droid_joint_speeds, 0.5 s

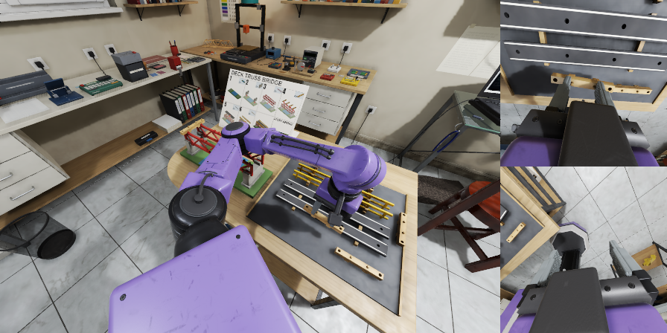R joints 162 56 44 115 90 115 -173, 398 -257 242, 0 0 -100, -1 -100 0, 94. L joints 78 56 112 127 -42 -130 139, 391 172 90, 0 0 -100, 36 -93 0, 47. Torso joints 633. Head 62 47. Camera 88 70 549, 32 60 -73, 88 -47 0

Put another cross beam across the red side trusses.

[0.00, 0.00, 0.00, 0.00, 0.00, 0.00, 0.00, 0.00, 0.18, 0.75, 0.27, 0.18, 0.64, -0.28, -0.93, 0.60, 0.000, 0.00, 0.00]
